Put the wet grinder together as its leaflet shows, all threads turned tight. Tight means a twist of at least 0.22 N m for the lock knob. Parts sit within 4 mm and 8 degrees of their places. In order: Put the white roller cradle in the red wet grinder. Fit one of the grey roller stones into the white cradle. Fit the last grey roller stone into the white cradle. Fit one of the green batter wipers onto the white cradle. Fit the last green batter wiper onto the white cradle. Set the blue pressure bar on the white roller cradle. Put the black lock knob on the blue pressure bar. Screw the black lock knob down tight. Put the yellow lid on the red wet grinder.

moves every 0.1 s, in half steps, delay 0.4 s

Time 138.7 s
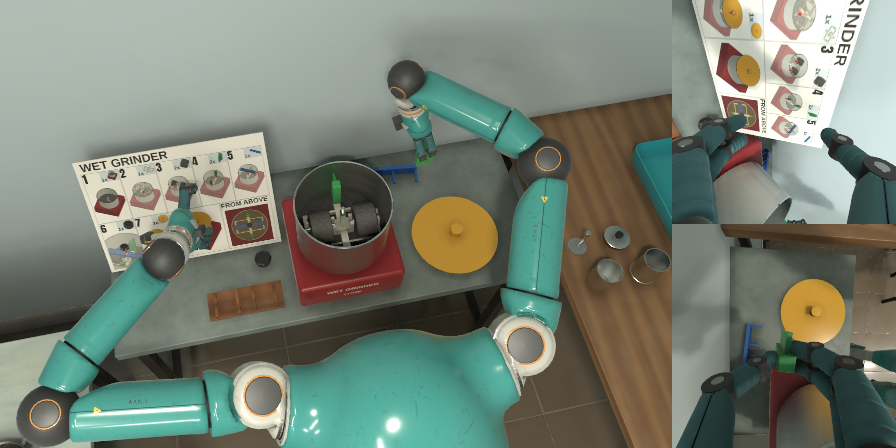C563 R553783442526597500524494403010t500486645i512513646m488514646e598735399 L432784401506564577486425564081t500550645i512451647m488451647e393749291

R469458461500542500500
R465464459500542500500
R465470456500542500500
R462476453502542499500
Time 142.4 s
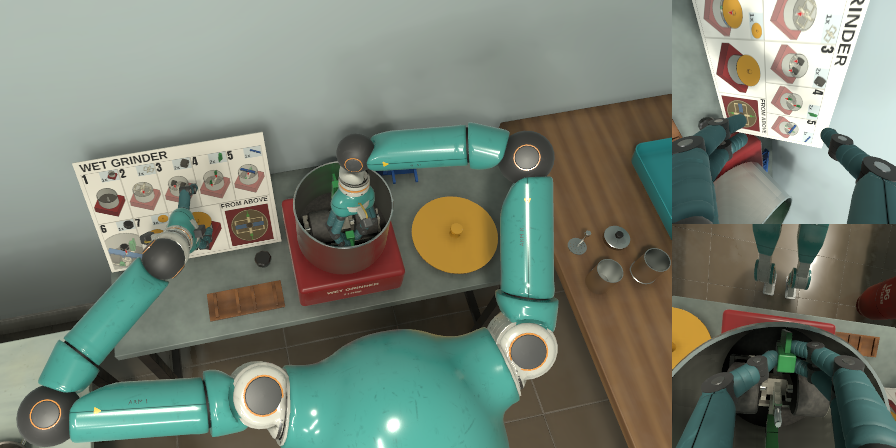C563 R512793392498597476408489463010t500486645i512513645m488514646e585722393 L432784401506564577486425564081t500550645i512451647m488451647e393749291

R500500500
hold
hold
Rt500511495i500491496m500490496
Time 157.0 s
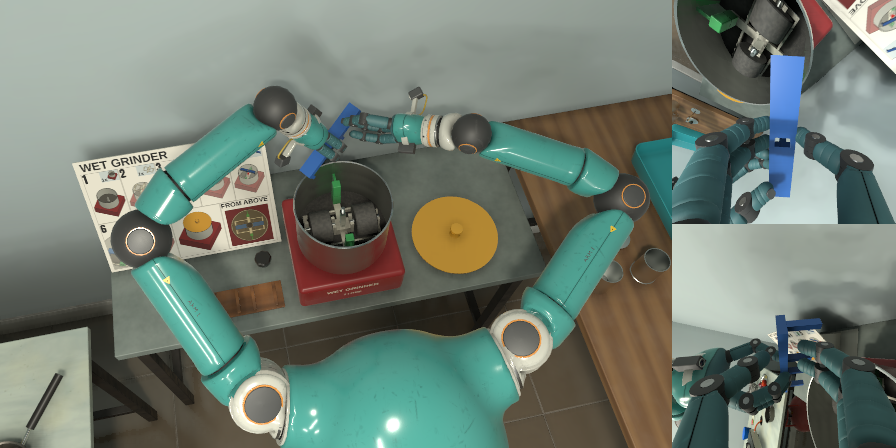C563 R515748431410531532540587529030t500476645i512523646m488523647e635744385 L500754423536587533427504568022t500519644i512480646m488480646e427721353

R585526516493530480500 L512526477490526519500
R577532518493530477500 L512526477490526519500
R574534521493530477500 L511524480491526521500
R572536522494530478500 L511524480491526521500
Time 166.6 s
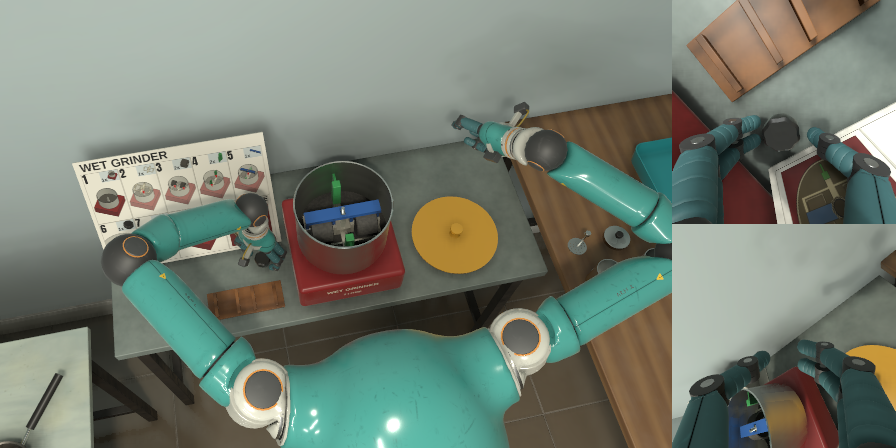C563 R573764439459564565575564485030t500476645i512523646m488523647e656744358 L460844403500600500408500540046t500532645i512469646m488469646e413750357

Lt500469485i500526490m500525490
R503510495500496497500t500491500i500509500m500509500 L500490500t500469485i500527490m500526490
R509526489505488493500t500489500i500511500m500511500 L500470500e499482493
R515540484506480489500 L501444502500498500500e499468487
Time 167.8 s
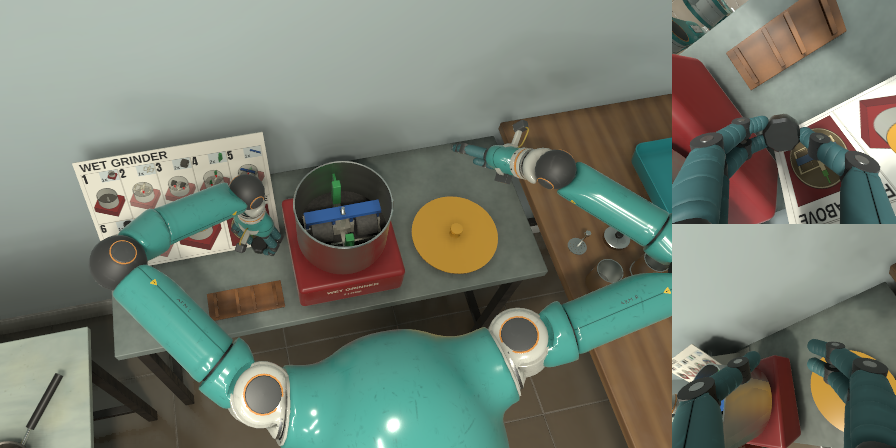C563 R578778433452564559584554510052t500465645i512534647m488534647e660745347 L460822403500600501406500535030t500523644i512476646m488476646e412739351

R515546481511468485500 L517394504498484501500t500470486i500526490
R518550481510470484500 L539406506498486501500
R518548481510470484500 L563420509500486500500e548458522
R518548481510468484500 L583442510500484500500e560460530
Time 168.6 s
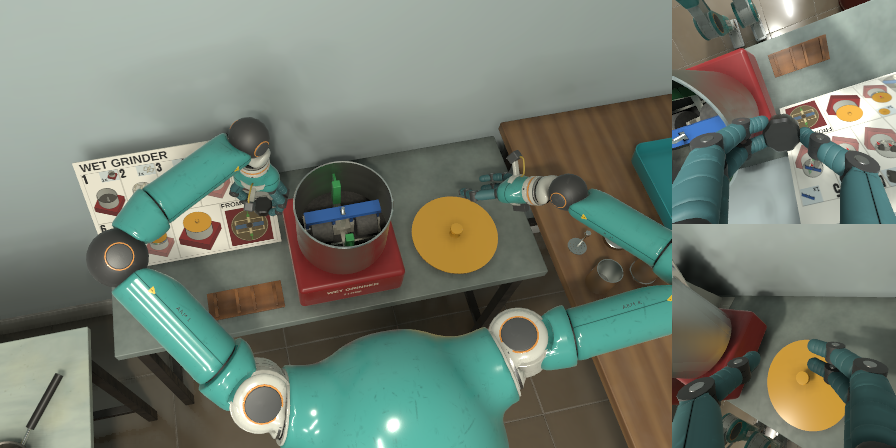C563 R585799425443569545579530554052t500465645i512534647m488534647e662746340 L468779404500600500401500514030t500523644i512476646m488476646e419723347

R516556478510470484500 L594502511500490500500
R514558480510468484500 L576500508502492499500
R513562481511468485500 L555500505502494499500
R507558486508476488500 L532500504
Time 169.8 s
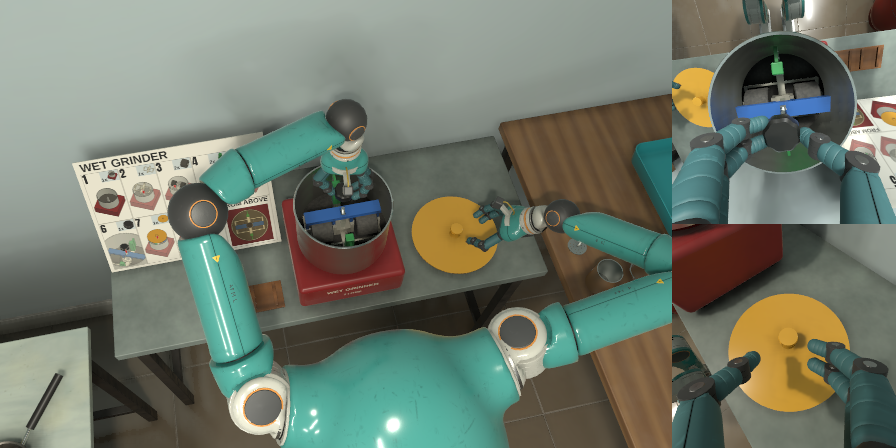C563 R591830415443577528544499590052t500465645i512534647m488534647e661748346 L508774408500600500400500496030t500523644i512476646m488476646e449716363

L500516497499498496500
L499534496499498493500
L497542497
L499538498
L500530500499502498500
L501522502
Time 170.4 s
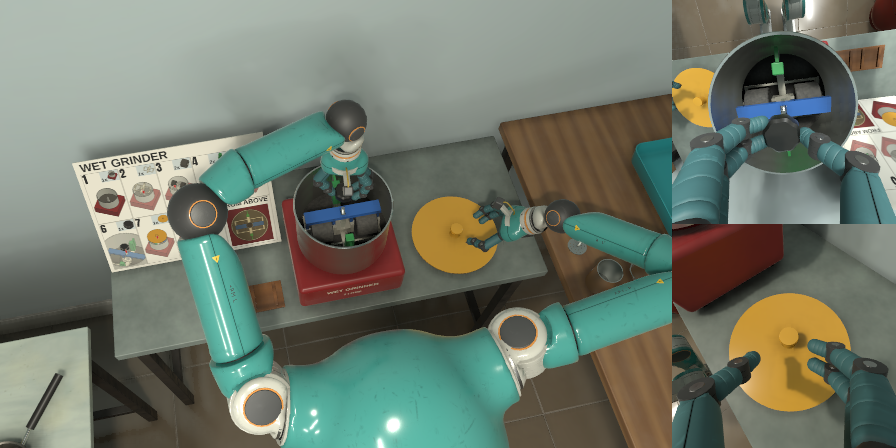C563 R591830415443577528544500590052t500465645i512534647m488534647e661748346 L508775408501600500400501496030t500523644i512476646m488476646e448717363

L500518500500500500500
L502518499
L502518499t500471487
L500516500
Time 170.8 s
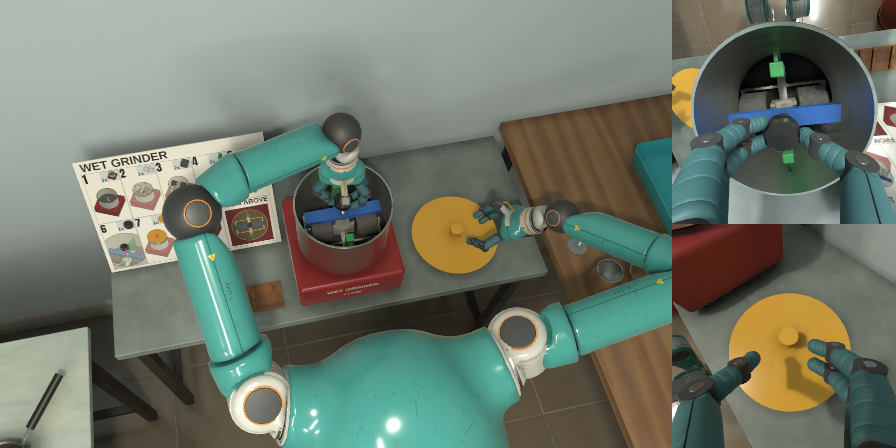C563 R591830415443577528544500590052t500465645i512534647m488534647e661749346 L508783407503600500400503496030t500523644i512476646m488476646e446720364

L500510500
hold
hold
hold
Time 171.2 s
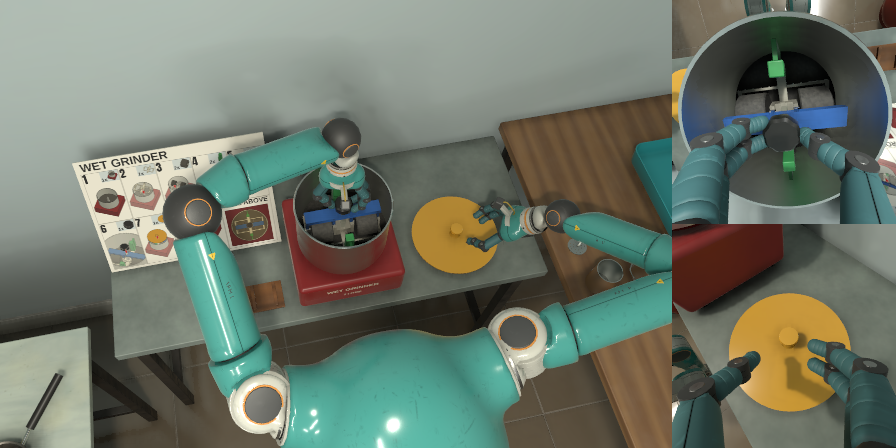C563 R591830415443577528544500590052t500465645i512534647m488534647e661748346 L508787408503600500400503496030t500523644i512476646m488476646e445721365

hold
L500504500500528500500
L500504500500560500500e498512507
L500504500499586498500
L500504500499604498500
L500504500500612500500
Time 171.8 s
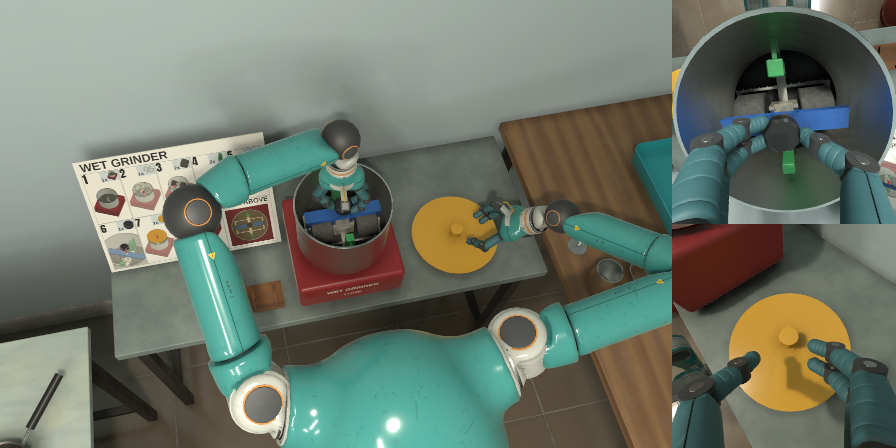C563 R591830415443577528544500590052t500465645i512534647m488534647e661748346 L508788408503600500400503498030t500523644i512476646m488477646e445721365

L500504500500616500500
L500504500500616500500e503520513
L499504498500616500500
L499504498498614501500
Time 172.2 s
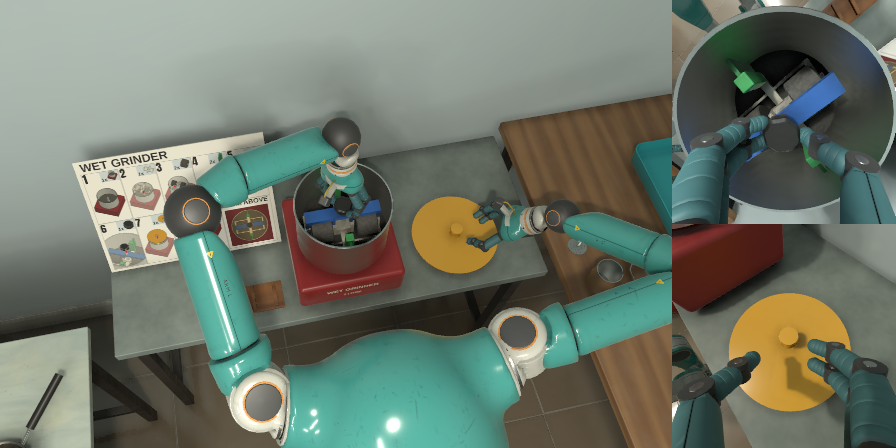C563 R591830415443577528544500590052t500465645i512534647m488534647e661749346 L508788408503600498420504559030t500523644i512476646m488476646e444725367

L499504498498614501500
L499504498500614500500
L499504498499616498500e499518508
L499504498498616501500
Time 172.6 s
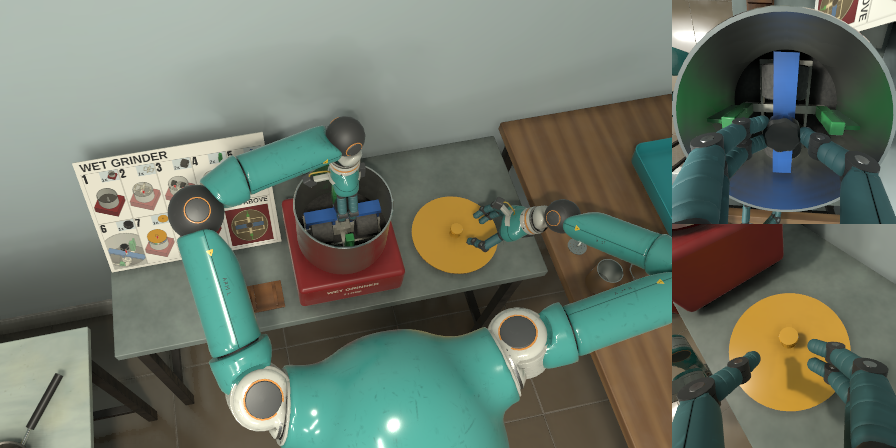C563 R591830415443577528544500590052t500465645i512534647m488534647e661749346 L509788408500600498491502600030t500523644i512476646m488477646e445730370

L499504498498616501500
L497504500500614500500
R498500501 L497504500499616498500
L497504500500614500500e493516504
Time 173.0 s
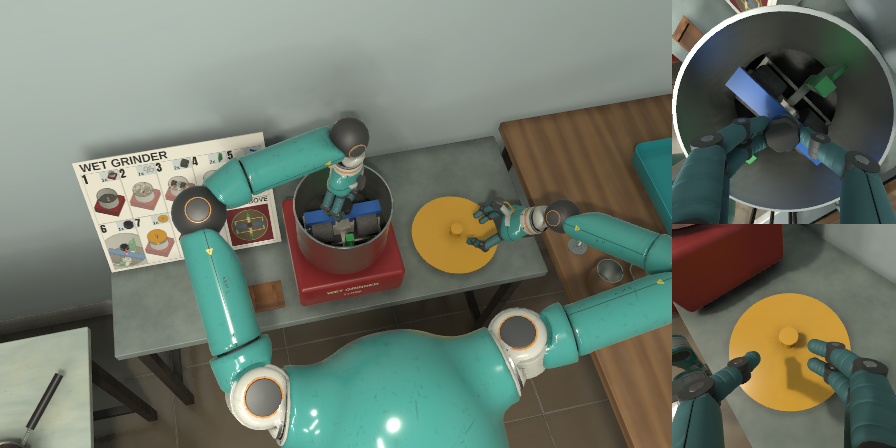C563 R591830415443577528544500590052t500465645i512534647m488534647e661749346 L509788408498600498559503580030t500523644i512476646m488477646e445734372

L497506500500616500500
L497504500500616500500
L497504500500614500500
L497504500500614500500e491518502
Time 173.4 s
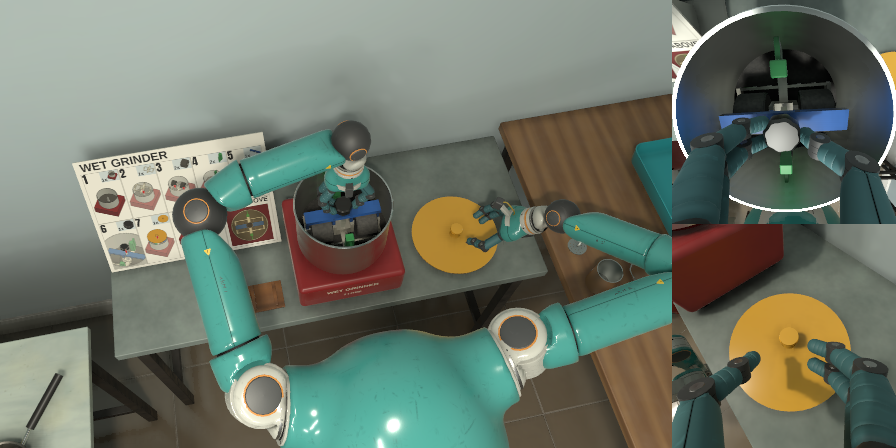C563 R591830415443577528544500590052t500465645i512534647m488534647e661749346 L509788408497600501600503499030t500523644i512476646m488477646e444739374

L497504503500616500500
L498504501500614500500
L498506501500614500500
L498504501500616500500e494516502
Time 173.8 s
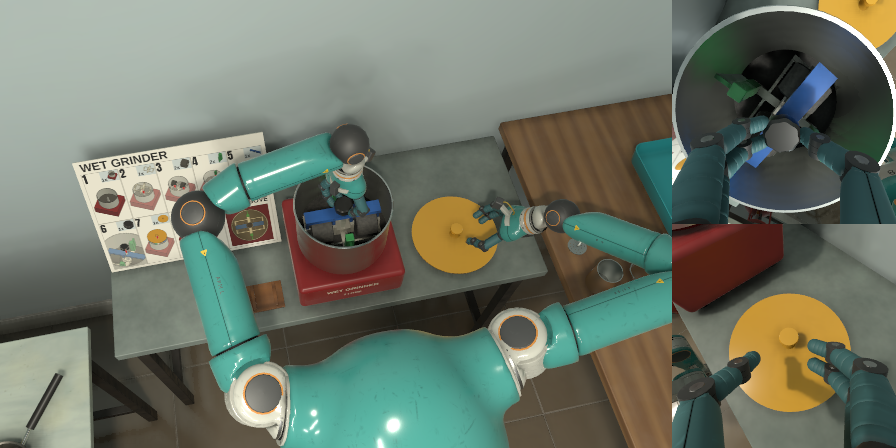C563 R591830415443577528544500590052t500465645i512534647m488534647e661748346 L509788407499600503566503425030t500523644i512476646m488477646e443742375

L498504501500612500500t500478492i500520494m500519494
L498506501500596500500t500492498i500507498m500507498
L498506501500576500500t500501500i500499500m500499500
L500506500498544501500t500502500i500498500m500498500
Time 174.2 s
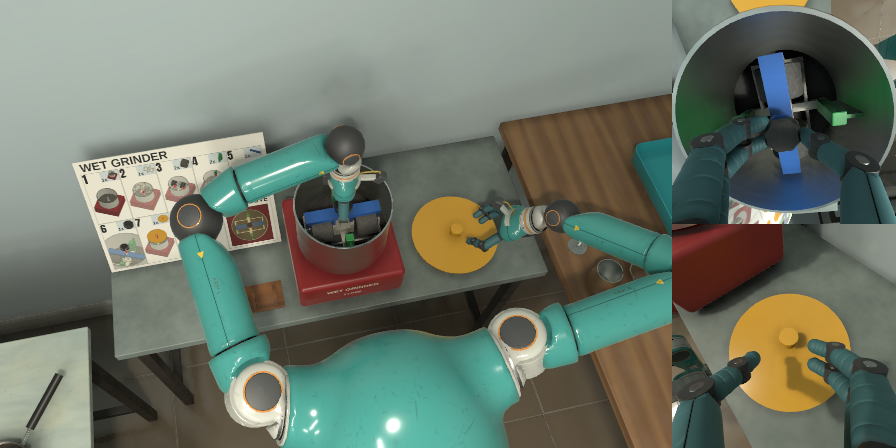C563 R591830415443577528544500590052t500465645i512534647m488534647e661749346 L509788407501600504499504400030t500523644i512476646m488477646e441746375

Lt500503500i500497500m500497500
L500504500500504500500t500503500i500497500m500496500
Lt500503500i500497500
Lm500497500
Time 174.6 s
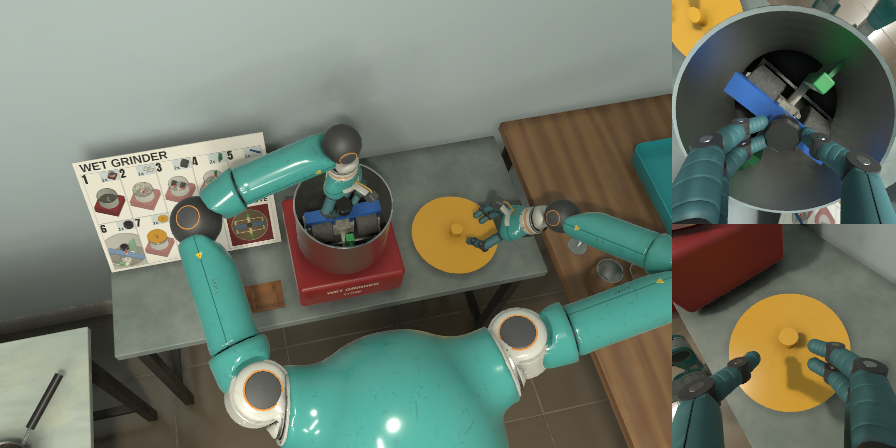C563 R591830415443577528544500590052t500465645i512534647m488534647e661748346 L508788407503600503432504427033t500525644i512475646m488475646e441749376

L500498500500494500500t500502500i500498500
L501498502500472500500t500502501
L501500502500444500500t500502501m500499500
L501500502498416501500t500502501e502482496
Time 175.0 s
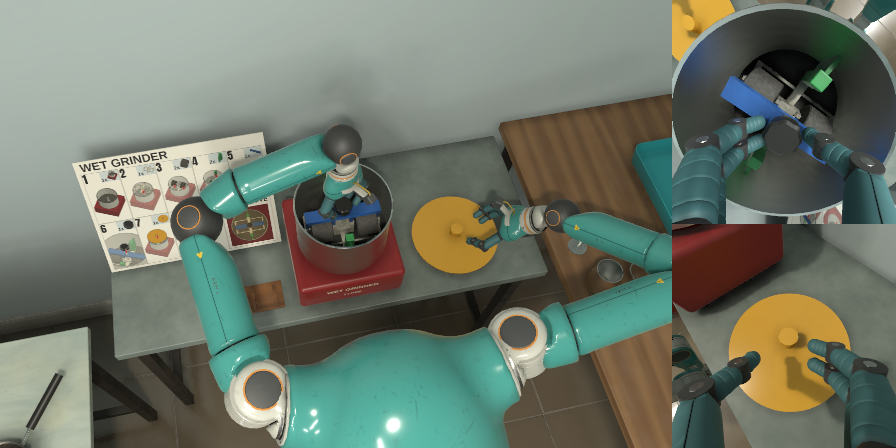C563 R591830415443577528544500590052t500465645i512534647m488534647e661748346 L508789407503600502430504429040t500529644i512471646m488471646e441750376

L500500500498396501500i500499500
L501498502501386502500
L501500502501386502500
L501500502501386502500
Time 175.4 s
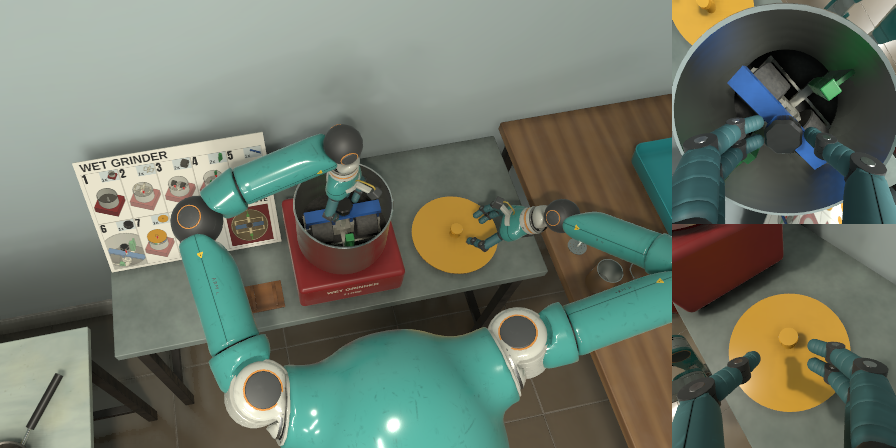C563 R591830415443577528544500590052t500465645i512534647m488534647e661748346 L509789407502600503453504412044t500531645i512470646m488470646e441749376

L501500502500386503500e510478496
L500500503500386503500
L500500503501384502500
L500498503501386502500
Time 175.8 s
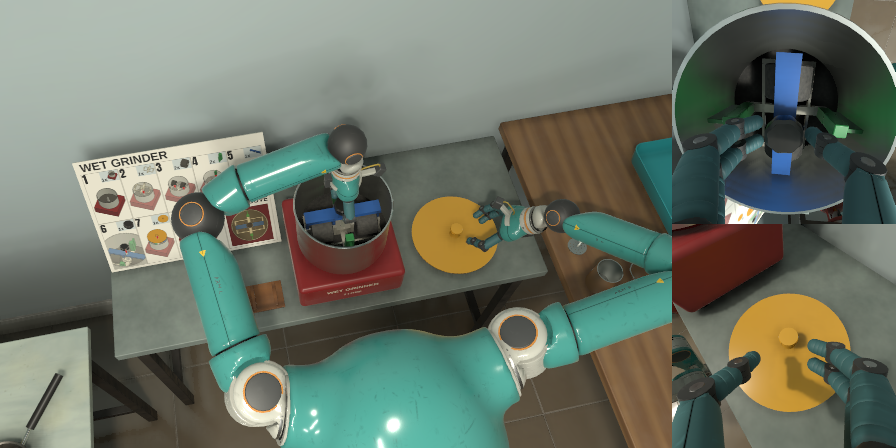C563 R591830415443577528544500590052t500465645i512534647m488534647e661748346 L509789408499600503533503406045t500532646i512469646m488470646e442745375

R500500500 L498500501501386502500e506480495
L498500501501388502500
L498498501501386502500
L498500501501386502500
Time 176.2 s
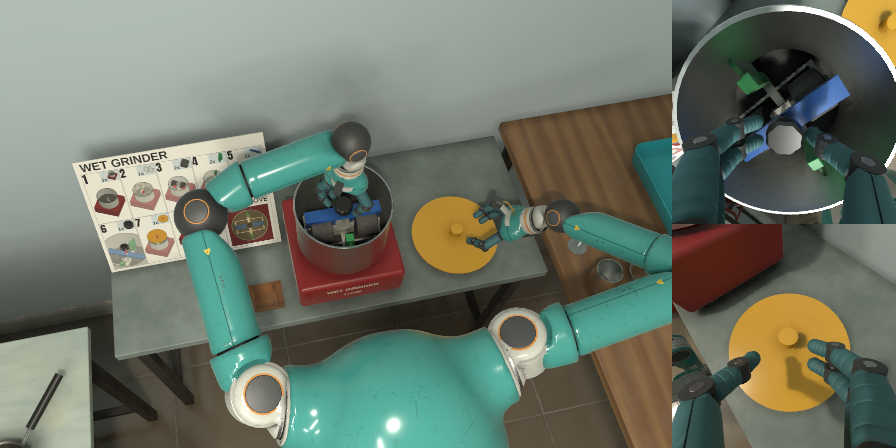C563 R591830415443577528544500590052t500465645i512534647m488534647e661749346 L509789408496600501592504462045t500532646i512469646m488470646e444741375

L498500501501386504500e506476492
L497500500501386504500
L499500498503386503500
L497500500501386502500
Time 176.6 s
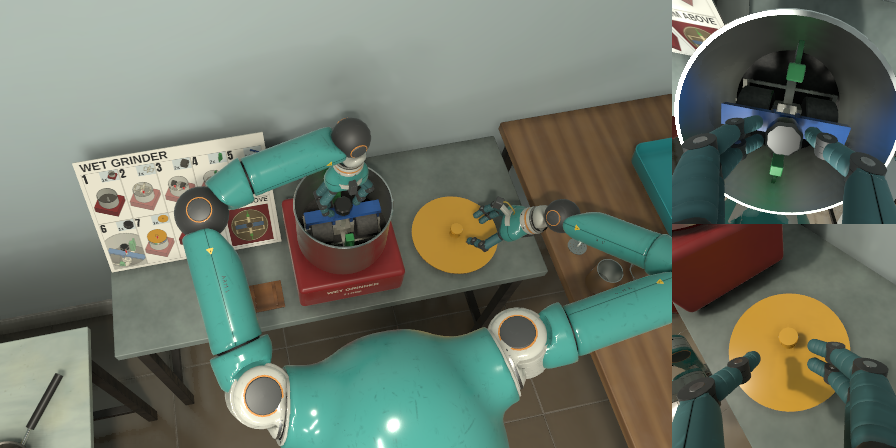C563 R591830415443577528544500590052t500465645i512534647m488534647e661749346 L508788408496600498594505533045t500532646i512469646m488470646e445738374

L497498500501386502500
L497498500501386504500
L499500498501386504500e502474487
L502500499503386503500
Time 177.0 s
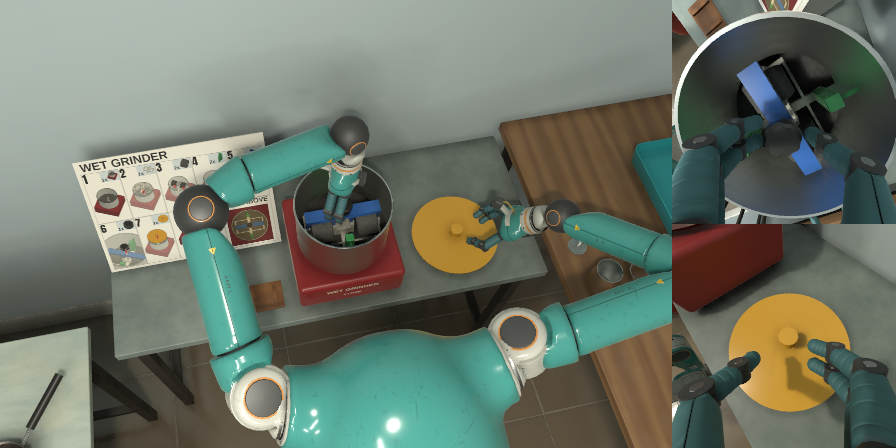C563 R591830415443577528544500590052t500465645i512534647m488534647e661749346 L508789408496600496538505593045t500532646i512469646m488470646e446733372

L502500499503386503500
L500500497503386503500
L499498498503388503500t500496500i500503501m500503501
L500498500503406503500t500495500i500504501m500504501e508472485
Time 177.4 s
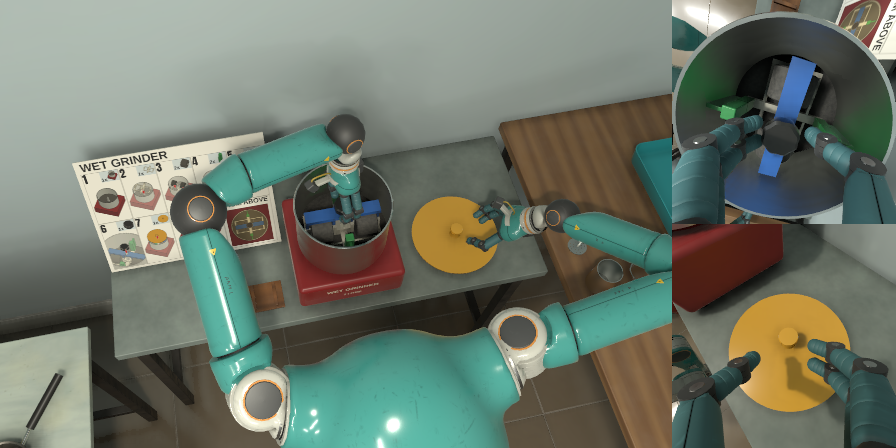C563 R591830415443577528544500590052t500465645i512534647m488534647e661749346 L508788408499600495446504584045t500532646i512469646m488470646e446729370

L500500500501426502500t500495500i500505500m500504500
L502500499501458502500t500495500i500506500m500506500
Lt500497499i500503499m500503499
Lt500490497i500508498m500509498
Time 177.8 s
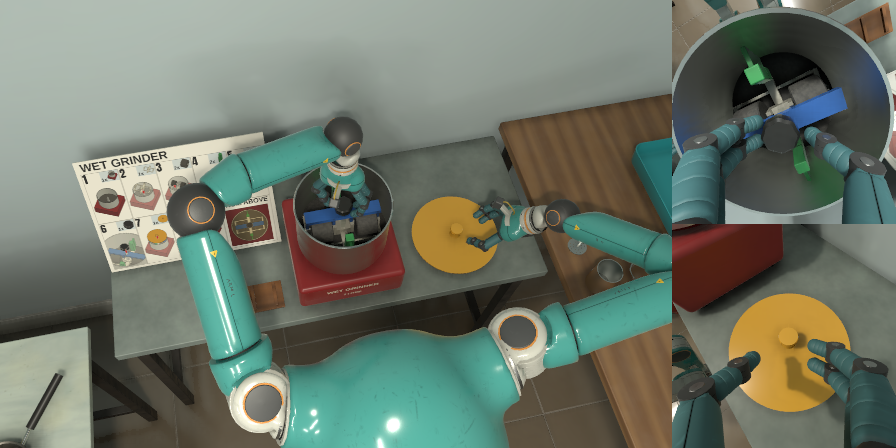C563 R591830415443577528544500590052t500465645i512534647m488534647e661748346 L508788408501600497402501518042t500530646i512470647m488471647e446724367

Lt500484494i500513496m500513496
L498500501500504500500
L498500501500528500500t500485495i500514496m500514496
L498500501500556500500
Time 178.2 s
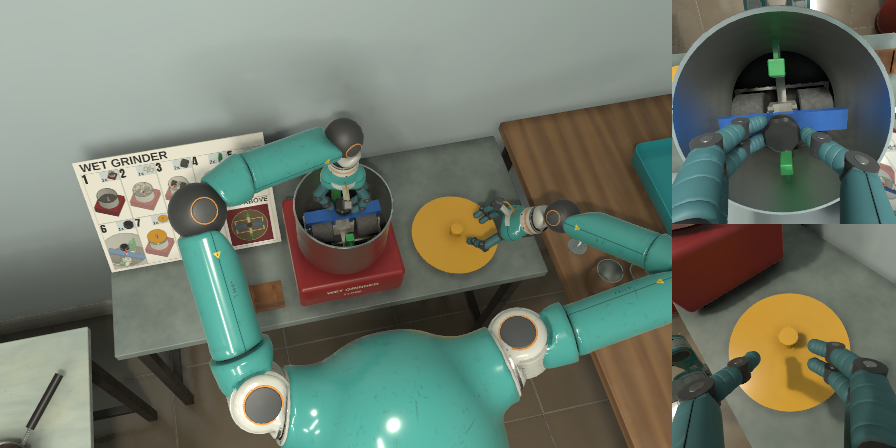C563 R591830415443577528544500590052t500465645i512534647m488534647e661748346 L508788408501600498400501493034t500525645i512474647m488474647e447721365

L498500501500584500500t500486496
L498500501500604500500t500487496i500513497m500513497
L498500501500612500500
L500500500498614501500t500488496i500512497m500512497e498520510
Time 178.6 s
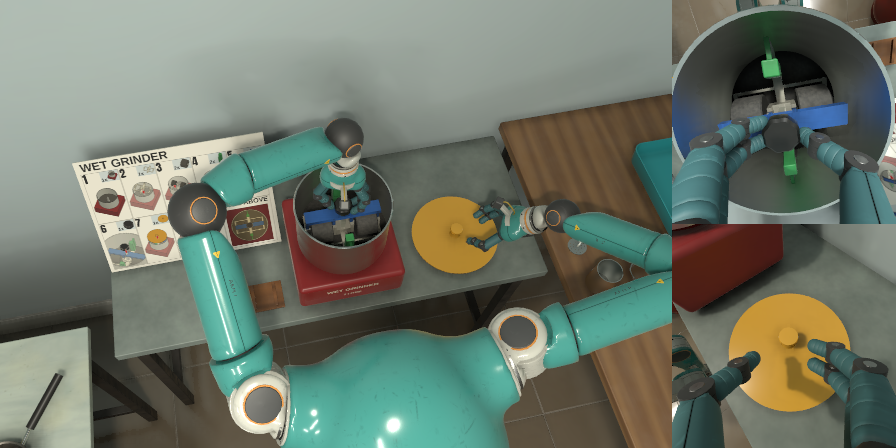C563 R591830415443577528544500590052t500465645i512534647m488534647e661748346 L508788408501600498400501507031t500523644i512475646m488475646e447721366

L500500500498614501500t500489497
L499500498500614500500t500490497i500511497m500511497
L497500500499614498500i500510497m500510497
L497500500500614500500t500490497i500509498e491516505
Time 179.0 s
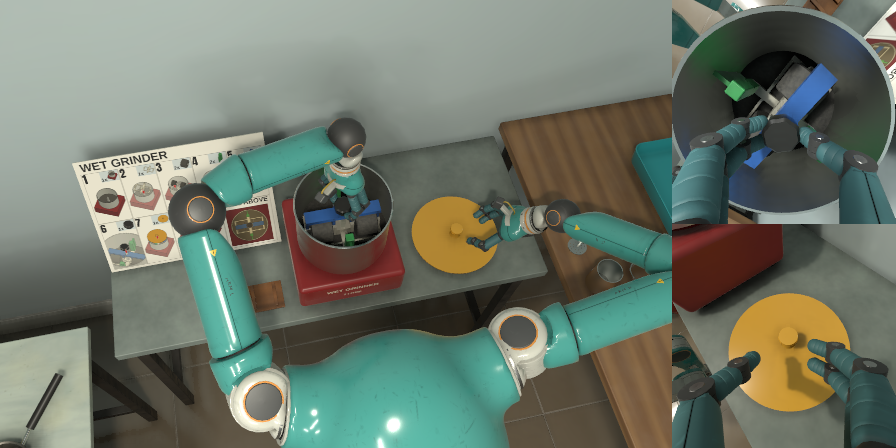C563 R591830415443577528544500590052t500465645i512534647m488534647e661748346 L508788408499600498432500573031t500523645i512475647m488475647e446726369

L497500500500614500500t500491497i500508498m500509498
L497500500500614500500
L497500500500614500500m500508498
L497500500500614500500t500491497i500507498
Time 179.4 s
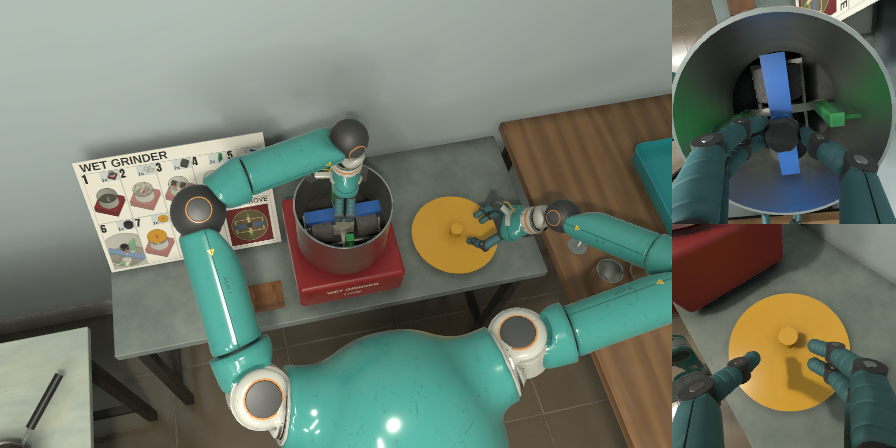C563 R591830415443577528544500590052t500465645i512534647m488534647e661749346 L509788408498600499509501600031t500524645i512475647m488475647e445731371

L496500501500616500500m500507498e489516502
L496502501500614500500
L496500501500614500500t500490497
L496500501500614500500t500489497i500507498m500507498
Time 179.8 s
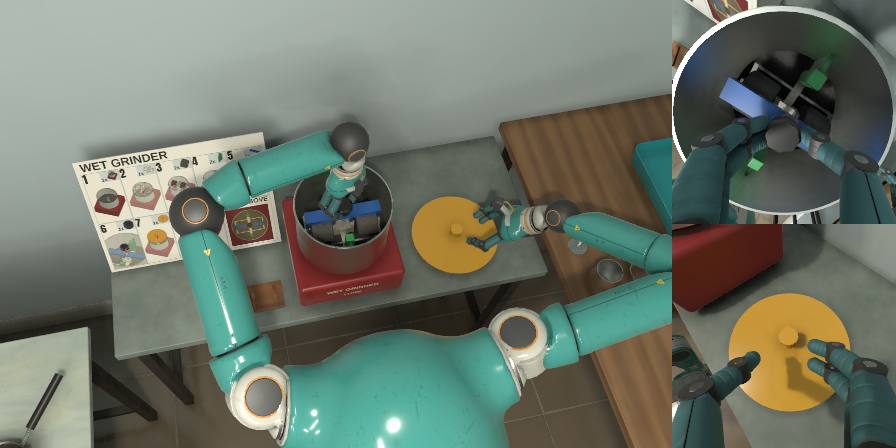C563 R591830415443577528544500590052t500465645i512534647m488534647e661749346 L509788408498600502580500560031t500524645i512476647m488476647e444735372

L496500501500614500500t500488497m500508498
L496500501500614500500t500487496i500507498e495516504
L497500503500614500500m500507498
L497500503500614500500t500488496
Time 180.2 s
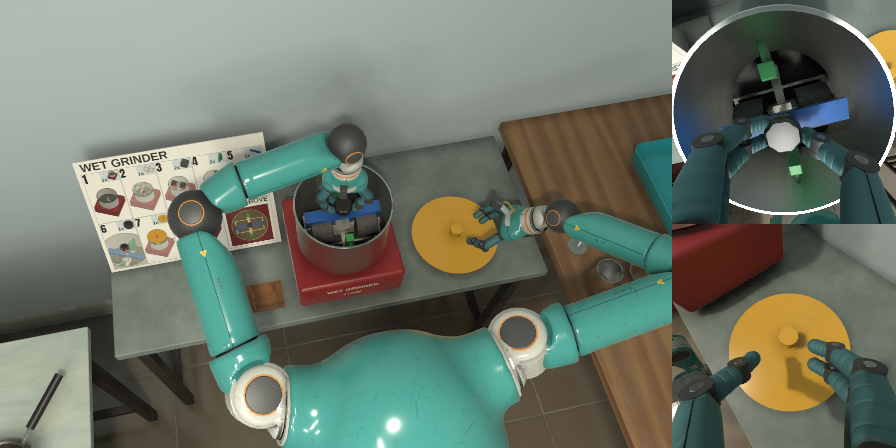C563 R591830415443577528544500590052t500465645i512534647m488534647e661749346 L509788408500600503598501480032t500525645i512476646m488477646e442739373

L497500503500614500500
L497500503500614500500e497514503
L496500501502612499500
L496500501499610498500t500491498i500505499m500505499
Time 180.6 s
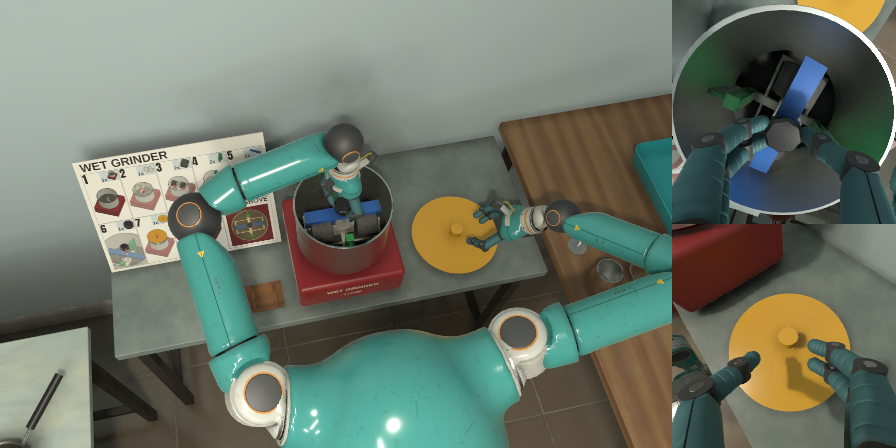C563 R591830415443577528544500590052t500465645i512534647m488534647e661749346 L509788407502600502551501414031t500525645i512477646m488477646e441743374

L497500503500596500500t500497500i500502500m500502500
L498500501500576500500t500501500i500499500m500499500
L498502501500542500500t500502500i500498500m500498500
L498502501500514500500t500504500i500497500m500497500
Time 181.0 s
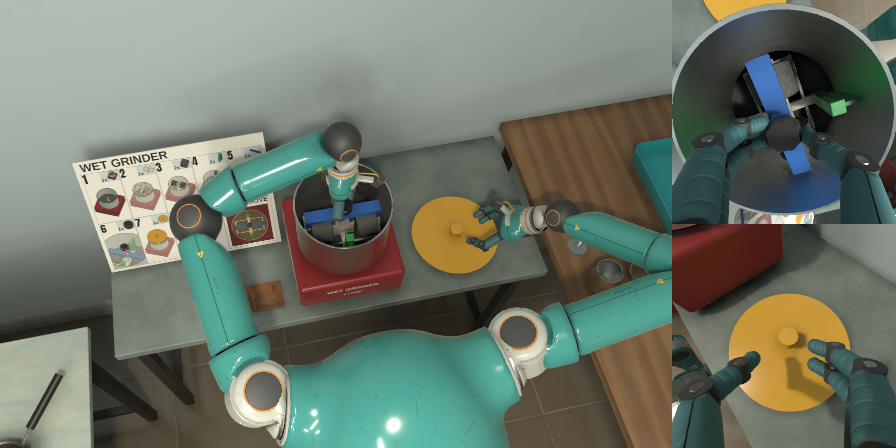C563 R591830415443577528544500590052t500465645i512534647m488534647e661748346 L508788407503600500470501404031t500525645i512476646m488477646e441747375

Lt500505500i500497500m500496500
Li500495500m500495500
Lt500503500i500497500
L500500500500492500500
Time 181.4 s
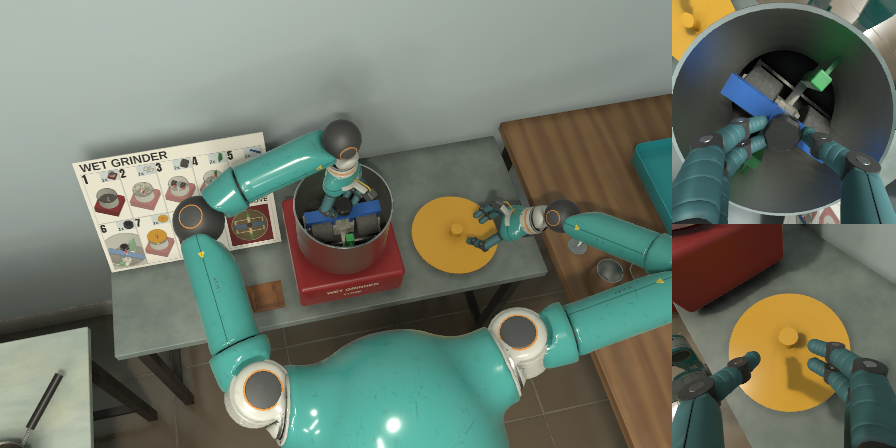C563 R591830415443577528544500590052t500465645i512534647m488534647e661748346 L508789408502600499432501427036t500527645i512474647m488475647e442750376

L500500500500468500500
L502498499500438500500e495486494
L502498499501410502500
L502500499501394502500
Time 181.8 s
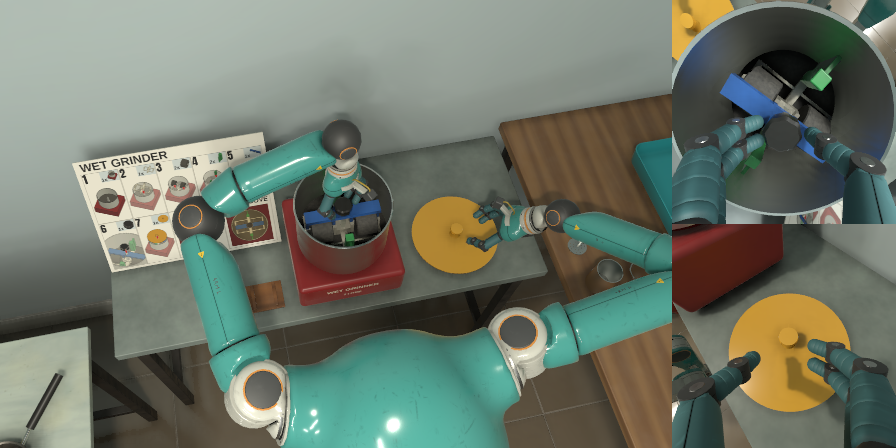C563 R591830415443577528544500590052t500465645i512534647m488534647e661748346 L508789408502600499432501427044t500531645i512470647m488470647e441750376

L502500499500386500500
L500500500500386500500e500480494
L500500500501386502500
L502498499501386502500
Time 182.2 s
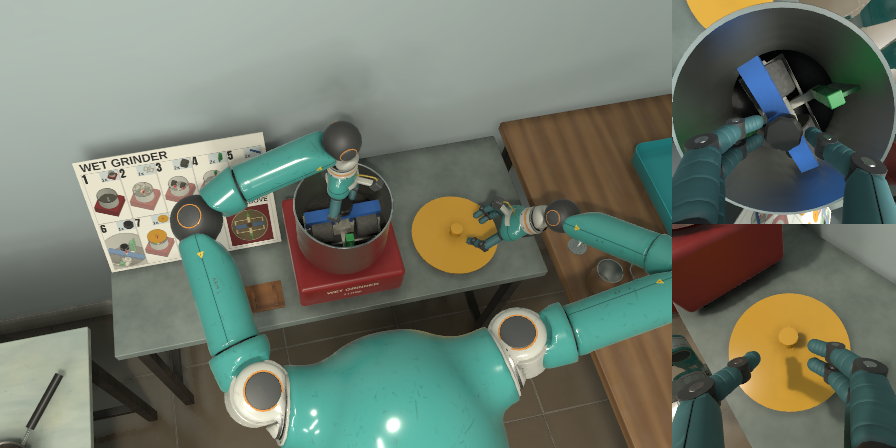C563 R591830415443577528544500590052t500465645i512534647m488534647e661749346 L508788408502600501477501403045t500532645i512470647m488469647e441747376

L502500499500386500500
L501500502500386500500e505476493
L501500502503386500500
L501498502503384500500
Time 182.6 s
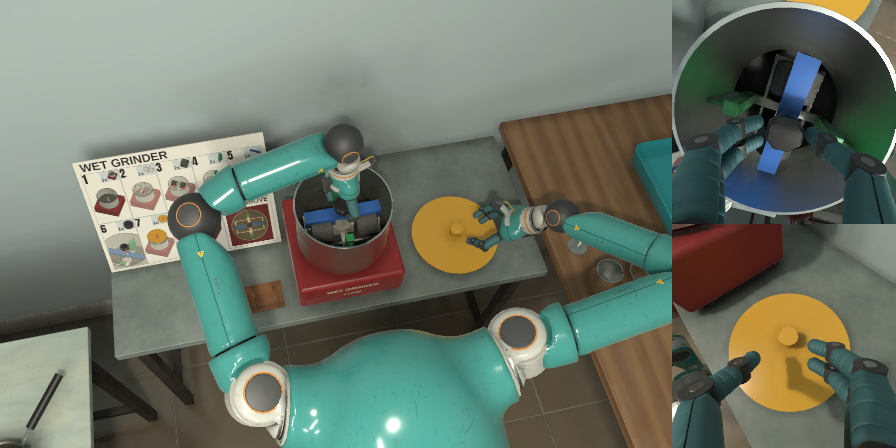C563 R591830415443577528544500590052t500465645i512534647m488534647e661749346 L508789408501600503557502418045t500532645i512470647m488469647e441744374

L501500502501386502500
L501500502501386502500
L500500500503386500500e512476495
L500500500503386500500
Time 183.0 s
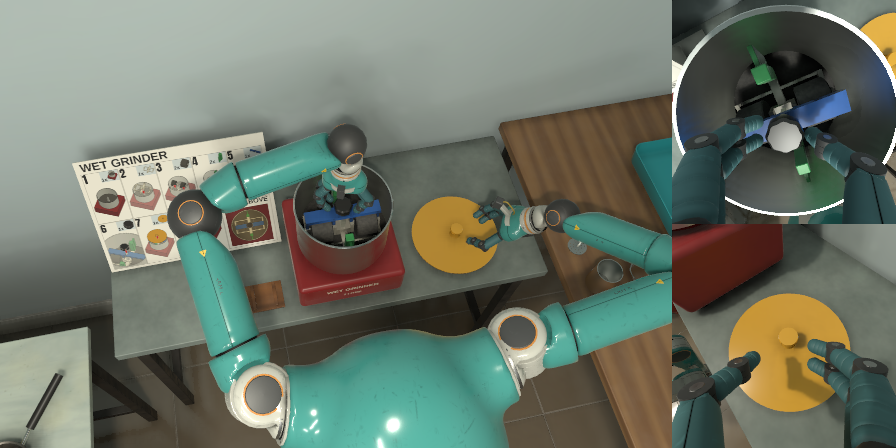C563 R591830415443577528544500590052t500465645i512534647m488534647e661749346 L508788408499600503597502477045t500532645i512470647m488469647e442739373

L498500501503386500500
L498500501500386500500
L498498501502386499500e509476492
L498500501503386500500
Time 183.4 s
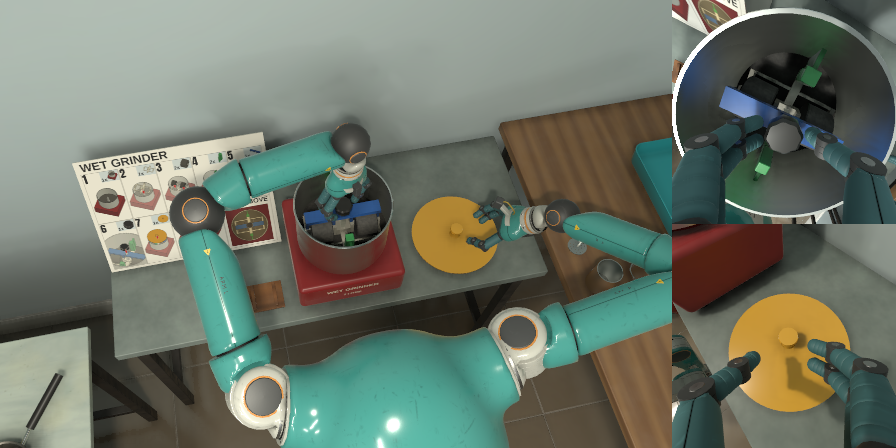C563 R591830415443577528544500590052t500465645i512534647m488534647e661749346 L509788408496600503575501566045t500532645i512470647m488469647e444735372

L498500501503386500500
L500500500503386500500
L499498498503384500500
L499500498503386500500e507474486
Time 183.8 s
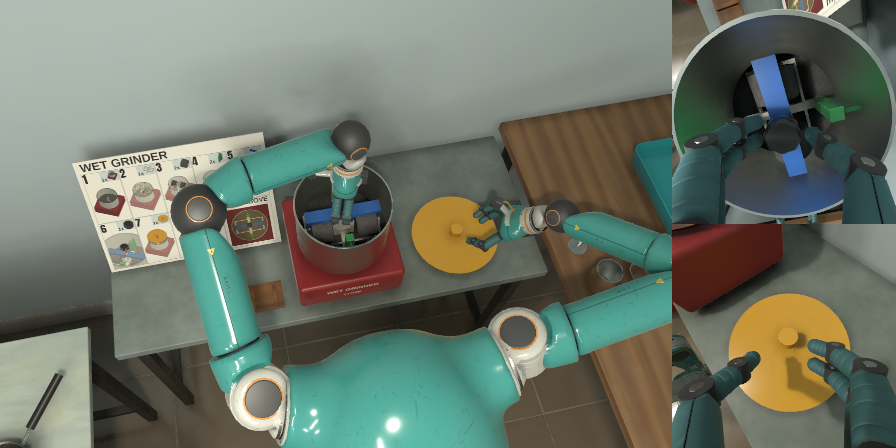C563 R591830415443577528544500590052t500465645i512534647m488534647e661748346 L508788408496600500500500600045t500532645i512470647m488469647e446731371

L499500498503386500500
L499500498503390500500t500495500i500505500m500505500
L500500500502408499500
L498500501502432499500t500495500i500505500m500505500
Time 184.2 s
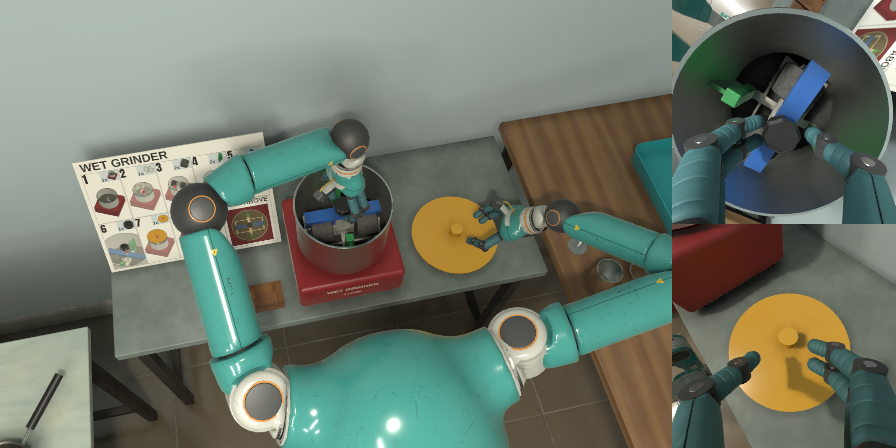C563 R591830415443577528544500590052t500465645i512534647m488534647e661748346 L508788408497600499433498574045t500532645i512470647m488469647e447727369

L500500500500466500500t500499500i500501500m500501500
L499500498500490500500t500492498i500507498m500507498
L498500501t500483494i500514496m500514496
Lt500479492i500518494m500518494
